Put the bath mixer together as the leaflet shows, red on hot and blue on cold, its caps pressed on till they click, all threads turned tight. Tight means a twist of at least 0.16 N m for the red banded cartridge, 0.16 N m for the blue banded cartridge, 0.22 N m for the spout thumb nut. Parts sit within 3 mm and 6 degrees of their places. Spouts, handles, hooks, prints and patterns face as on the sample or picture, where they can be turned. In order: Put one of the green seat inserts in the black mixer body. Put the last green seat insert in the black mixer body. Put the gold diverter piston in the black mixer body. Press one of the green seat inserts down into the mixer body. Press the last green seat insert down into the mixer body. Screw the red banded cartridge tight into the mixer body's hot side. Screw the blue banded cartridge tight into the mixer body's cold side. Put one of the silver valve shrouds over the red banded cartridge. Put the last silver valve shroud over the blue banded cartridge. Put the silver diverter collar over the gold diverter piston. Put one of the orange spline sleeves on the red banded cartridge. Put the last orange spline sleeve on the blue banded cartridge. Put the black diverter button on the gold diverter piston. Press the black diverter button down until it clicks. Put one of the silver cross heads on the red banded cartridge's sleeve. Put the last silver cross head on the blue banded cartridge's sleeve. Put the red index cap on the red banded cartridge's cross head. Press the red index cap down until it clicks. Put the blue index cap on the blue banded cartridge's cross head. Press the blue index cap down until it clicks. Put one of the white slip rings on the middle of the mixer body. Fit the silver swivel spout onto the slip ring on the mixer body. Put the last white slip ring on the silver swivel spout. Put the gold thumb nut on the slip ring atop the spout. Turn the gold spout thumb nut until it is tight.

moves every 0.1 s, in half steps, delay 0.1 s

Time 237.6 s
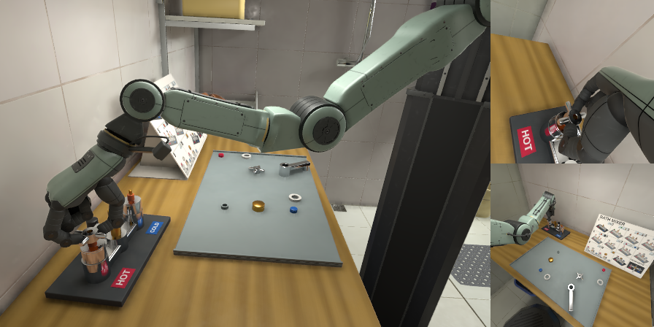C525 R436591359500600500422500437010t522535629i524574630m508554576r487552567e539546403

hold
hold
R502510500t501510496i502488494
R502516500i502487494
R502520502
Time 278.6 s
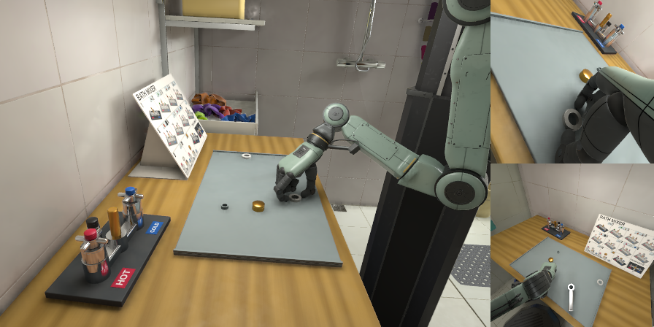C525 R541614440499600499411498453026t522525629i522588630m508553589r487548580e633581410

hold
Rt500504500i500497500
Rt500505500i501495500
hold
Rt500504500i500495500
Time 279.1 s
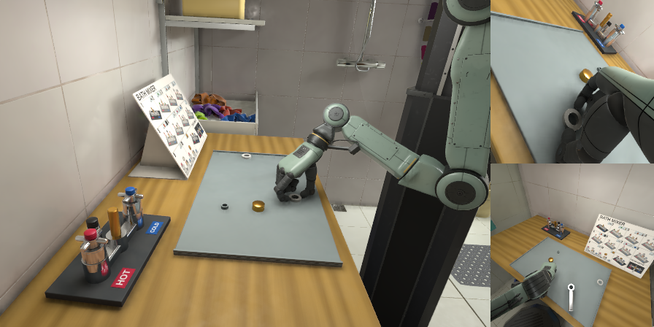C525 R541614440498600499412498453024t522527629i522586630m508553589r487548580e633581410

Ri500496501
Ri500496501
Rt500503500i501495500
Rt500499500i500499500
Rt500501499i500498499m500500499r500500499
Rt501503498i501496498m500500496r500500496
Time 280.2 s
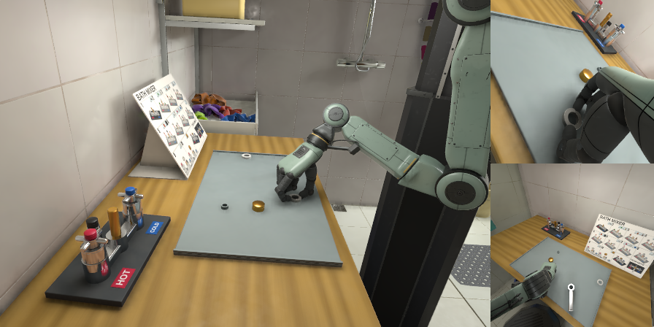C525 R541614440498600499411498454016t523531628i523580630m508553583r487548574e633581410

Rm500500496r500501497
hold
Rm500500497r500501497
hold
R498494500m500501498r500501498
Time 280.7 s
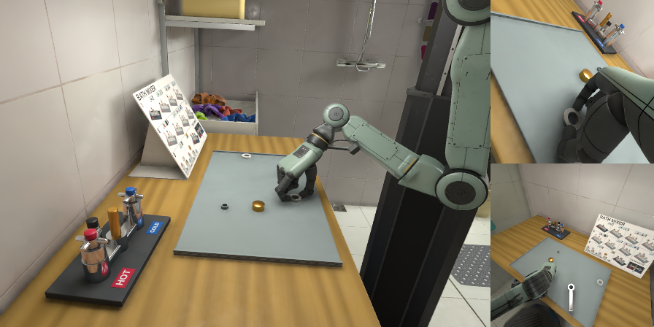C525 R541614440498600499411498454016t523532628i523580630m508553578r487549570e633581410

R496480498
R481468488m500501499r499502499
R457462474
R436464462
R419470453
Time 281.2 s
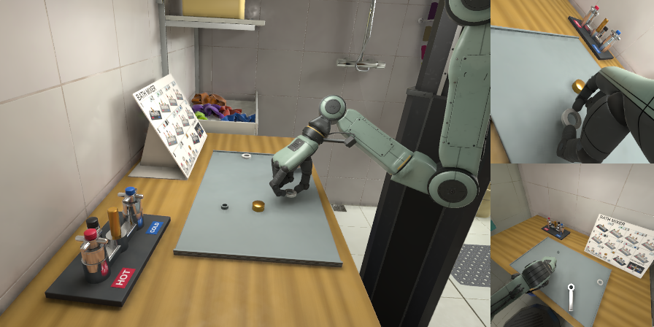C525 R535607436499600500411499454016t523532629i523580631m508554576r486552568e630582414

R413476448
R411476446
R411476446498498502500
R411474448
R411476448
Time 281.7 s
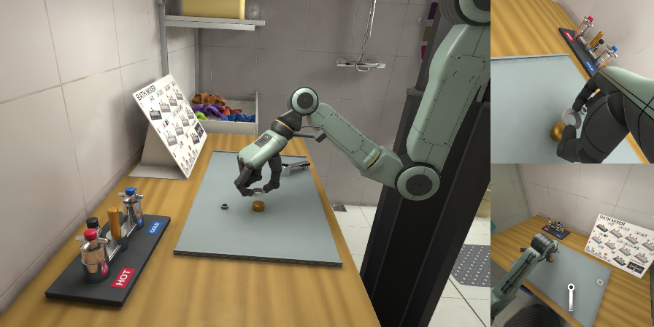C525 R513601423499600500412500453016t523532629i523580631m508554576r486552568e612583424

R409476448
R409476446
R411476448
R411476448
R411476448500498502500
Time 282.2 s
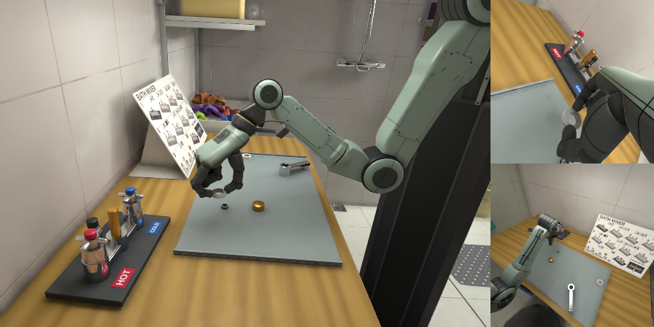C525 R486593407499600500412499453016t523532629i523580631m508554576r486552568e588579424

R411476448
R411476448
R411476448498500502500
R409476448
R409476450
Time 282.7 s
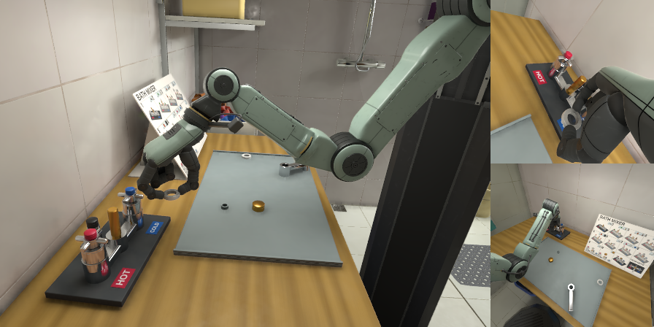C525 R464588394499600500412500452016t523532629i523580631m508554576r486552568e565570419

R411478448
R417484454500498502500
R430494460
R451504474
R477516488
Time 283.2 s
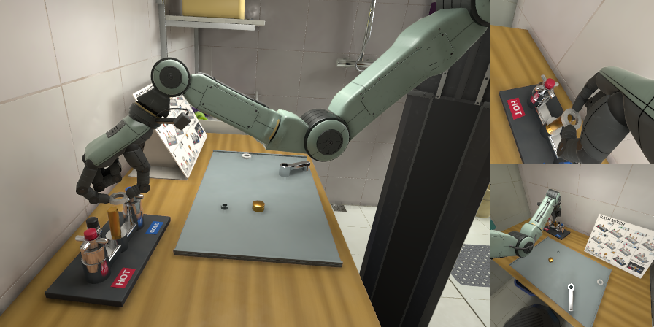C525 R440583379500600500413500451016t523532629i523580631m508554576r486552568e546554412

R492518499
hold
hold
hold
hold
hold
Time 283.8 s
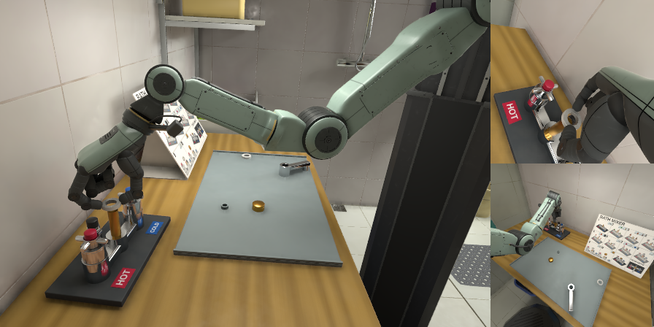C525 R438586379499600500413499451016t523532629i523580631m508554576r486552568e544553411

R500506502498500502500
R500512502496500502500
R502512500
R500510500
R500508500
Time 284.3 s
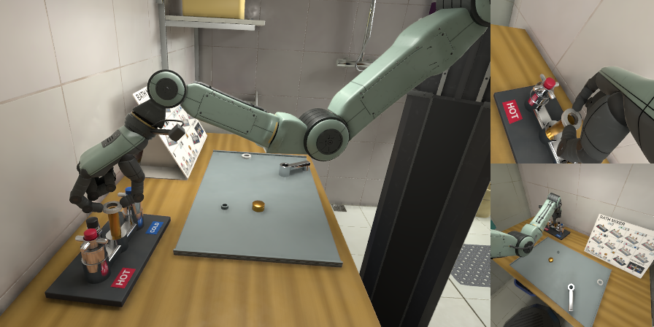C525 R438587379498600498413497451016t523532629i523580631m508554576r486552568e545554412

hold
R500502500
hold
hold
hold
R500510500496500498500
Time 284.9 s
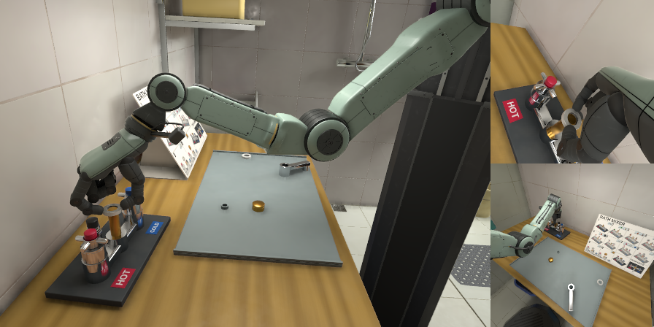C525 R438589379498600498413497451016t523532629i523580631m508554576r486552568e546554412

R500520502492500497500i501493497
R500526502489500495500
R500526500489500495500
R500524500
R500522500
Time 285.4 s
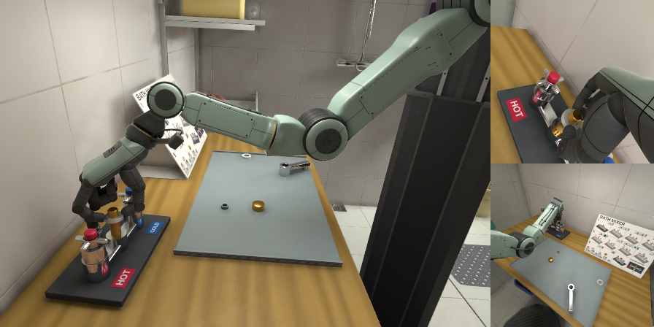C525 R438593379501600492413497451016t523531629i523580630m508554576r486552568e546554414

R500524500
R500522500
R500514500
hold
hold
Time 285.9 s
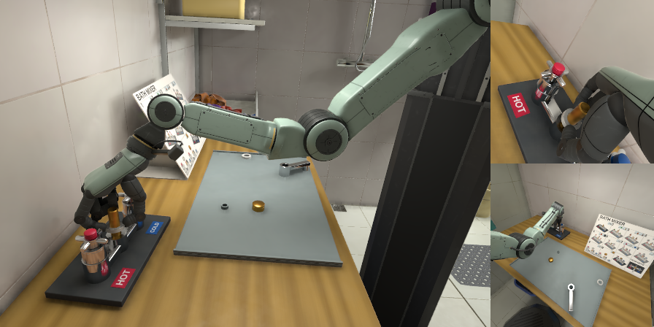C525 R438599379501600490413497451016t523531629i523580630m508554576r486552568e546555414

hold
hold
hold
R500502500
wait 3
Rt499502499i500497499
Rt500500499i500499500
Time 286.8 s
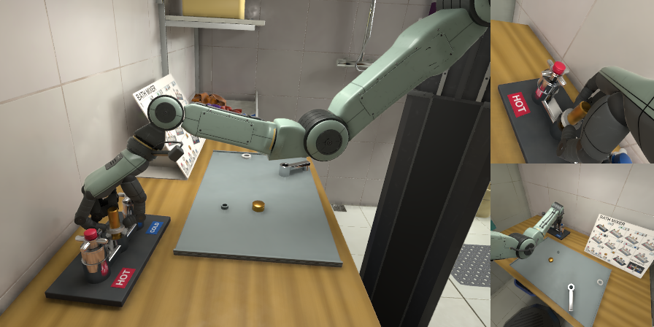C525 R438600379501600490413497451016t523531629i523580630m508554576r486552568e546555414

Rt500499500i500501500
Rt500499500
Rt500499500i500501500
Rt500498500i500501500
Rt500495500i500505500m500500501r500500501
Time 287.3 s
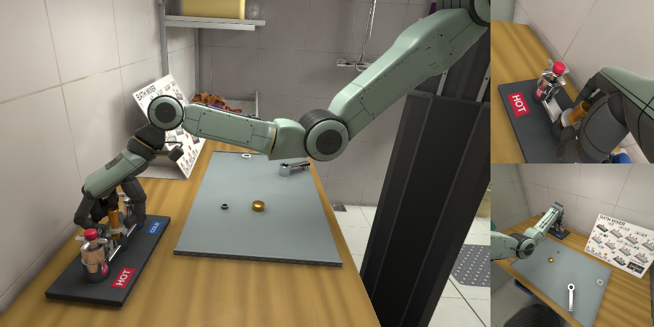C525 R438600379501600490413497451019t523530629i523581631m508554576r486552568e546555414

Rt499494500i499506500m500501505r500498505
Rt499497500i499504500m500500508r501497508
Rm500499513r501497508
Rt500501500m499499511r500499506
Rm499500508r500500504
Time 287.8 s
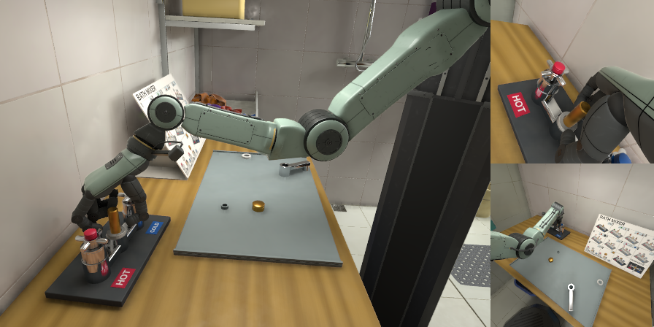C525 R438600379501600490413496451026t522525629i522587631m508553587r487548576e546555414

R500488500m499500507
R500464500m500500505
R500446500m501500500r500500501
R500442500m501499498
R500442500m500500495
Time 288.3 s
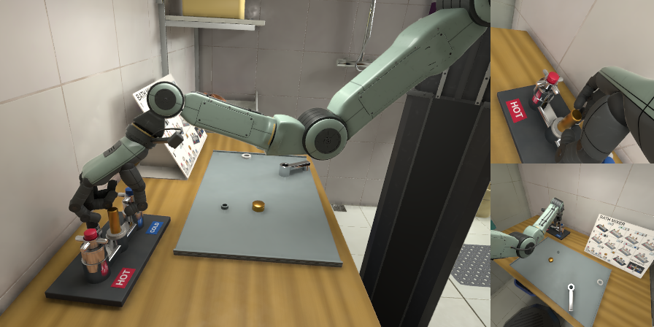C525 R438592379501600491413496451026t522525629i522587631m508553594r487549579e545554414

R500444500
R500458500
R500480500
hold
R500500498
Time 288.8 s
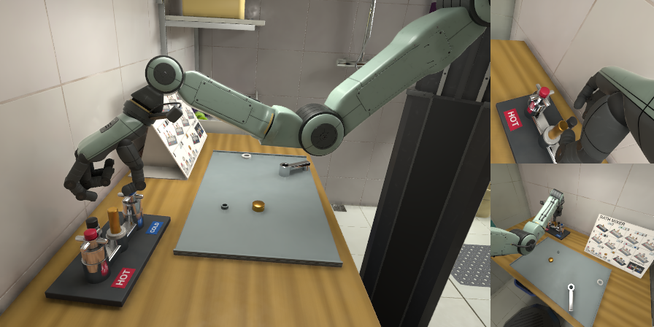C525 R438581379501600491413496451025t522525629i522587631m508553590r487549580e543552414

hold
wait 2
Rt500498504i500504506m500500504
Rt500489514i501516516m499506526
Rt500474519i503529518m499533551
Rt500468514i505530511m500563552
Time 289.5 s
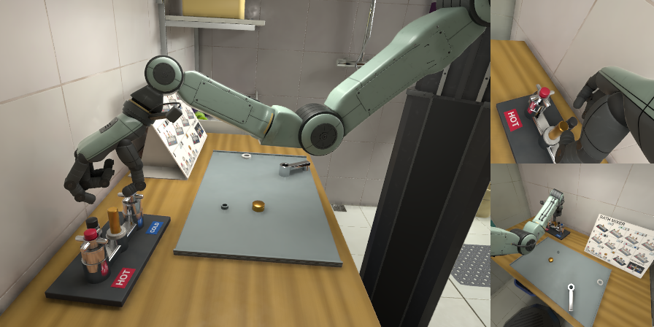C525 R438581379501600491413497451032t522522635i522593639m507553598r487549580e543552414

Rt499475505i506516503m502559531
Rt497488500i506506500m502542509
Rt497495498i504504499m501519500
hold
R502496502t499502500i501498500m500497499
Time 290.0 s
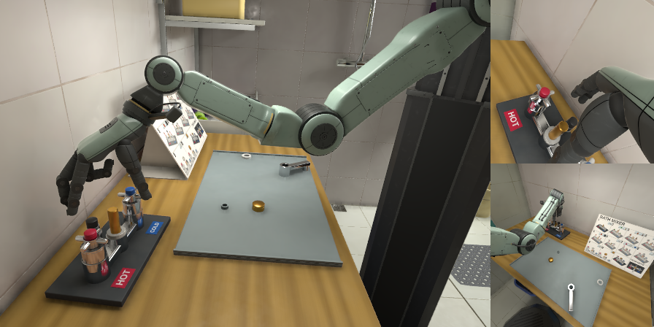C525 R438581379501600491413497451115t520489648i530624650m508623650r487549580e543552414

R511480511t500505501i500493500m500492500
R524466524t500509501i500491500m500489500
R546472546500506498500t500511501i500492499m500489501
R566490566502510498500t500511500i500492499m500489500
R577502575502516498500t500511500i500491500m500489500
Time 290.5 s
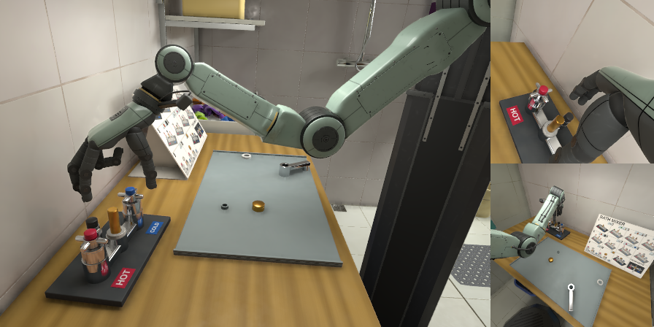C525 R444576384501600491412496453098t519497649i530614650m508614650r487549580e546555416

R578508577502520498500t500511500i500490500m500489500
R578510577504522498500t500511500i500489500m500489500
R578508577504522498500t500510500i500490500m500495500
R578508577504520498500t500503500i500495500m500495500
R576510577502520496500t500503500i500497500
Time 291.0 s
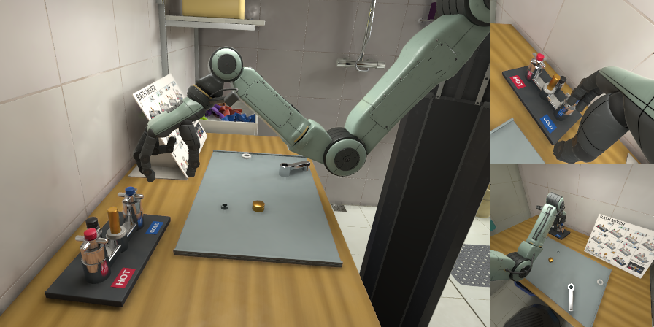C525 R463577403499600492405497468068t519512649i530600650m508598650r487549580e564569423

R575510575502522496500t500501500m500498500
R577508575504522498500t500506500i500497500m500497500r500500497
R578508577504522498500t500501500i501500500m501500500r500499500
R578508577504522496500m500501500r500500501
R578510577504522496500i500501500m500501500
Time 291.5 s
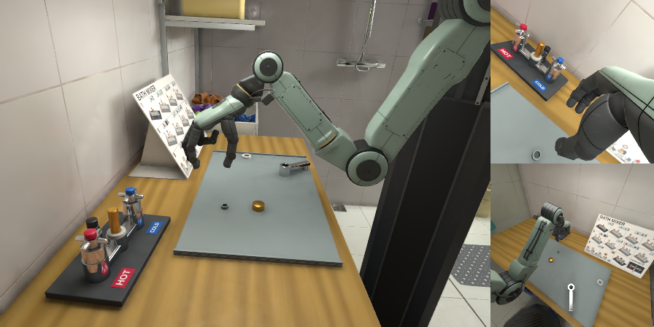C525 R486579426498600494401498489056t519519649i531594650m508594650r487548578e582577428

R576510577504522498500
R576508577504522498500
R577508575504522498500
R578510577504522498500
R576510577502522498500
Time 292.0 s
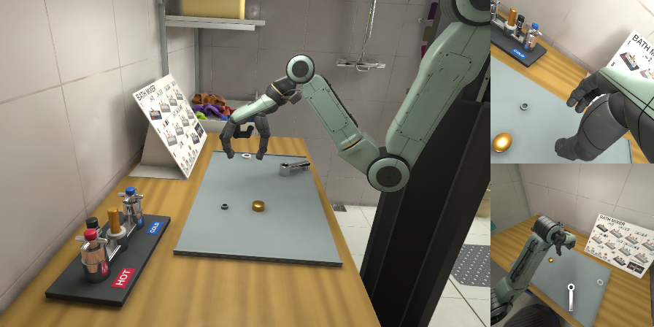C525 R507581447498600496401499510059t519517649i531595650m508595650r487548580e598582429

R576508577502522496500
R578508577504522496500
R578510577504522498500
R575516575504522498500
R564528564504520498500
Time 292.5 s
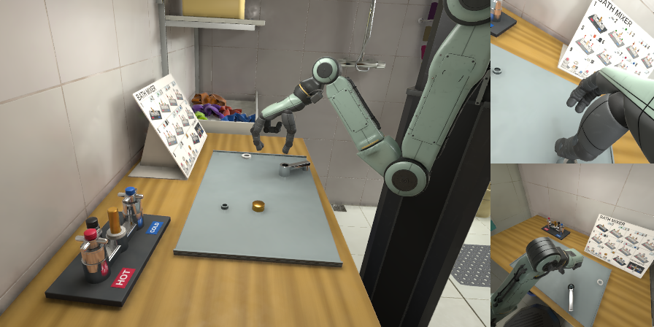C525 R525583466499600498404500528059t519517649i531595650m508595650r487548580e611583427

R551542551504518498500
R529548529
R511544511502504498500
R502526502
hold
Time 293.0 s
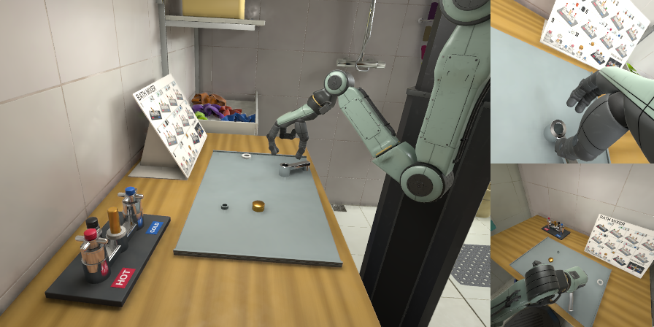C525 R538592479499600499409500542059t519517649i531595650m508595650r487548580e619583420

hold
hold
R498518500t500504500i500497500m500497500
R498538498t500505500i500495500m500495500
R500548498t500505500i500495500m500495500
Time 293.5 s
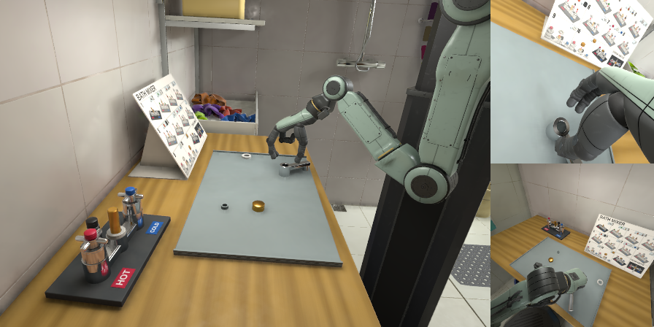C525 R538597479500600500409500542056t519519649i531594650m508594650r487548580e620583419

R500546500t500504500i500495500m500495500
R500532500502498500500t500504500i500495500m500495500
R500516500t500504500i500495500m500495500
R500506500t500504500i500495500m500495500
Rt500504500i500495500m500495500
